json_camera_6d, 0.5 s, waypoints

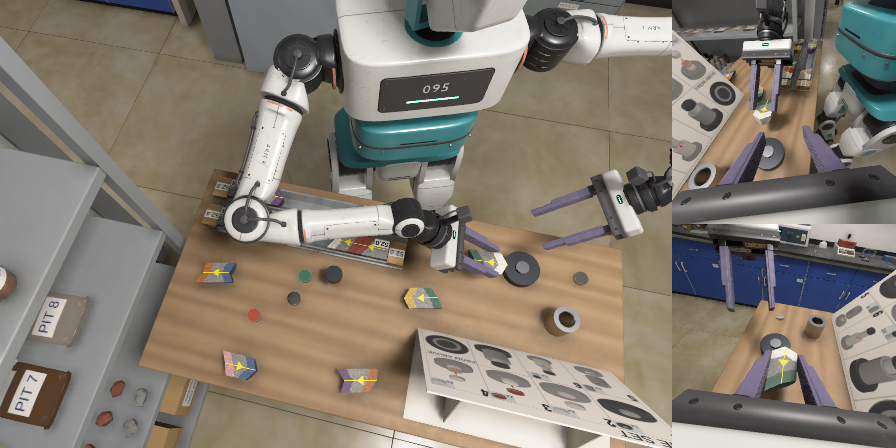R 341 81 979, 79 36 49, -17 91 -38, 47. L 451 10 967, -75 34 57, -12 -91 39, 68. Base. Camera 1032, -2 -39 -92
{"right": {"position": [0.341, 0.081, 0.979], "rotation": [0.583, -0.218, -0.783, -0.175, 0.907, -0.383], "gripper": 0.047}, "left": {"position": [0.451, 0.010, 0.967], "rotation": [-0.650, -0.228, -0.725, -0.118, -0.912, 0.393], "gripper": 0.068}, "base": [0.000, 0.000, 0.000]}

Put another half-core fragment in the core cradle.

{"right": {"position": [0.149, 0.032, 0.996], "rotation": [0.580, -0.200, -0.790, -0.205, 0.902, -0.379], "gripper": 0.035}, "left": {"position": [0.451, 0.009, 0.967], "rotation": [-0.651, -0.226, -0.725, -0.121, -0.912, 0.393], "gripper": 0.068}, "base": [0.000, 0.000, 0.000]}
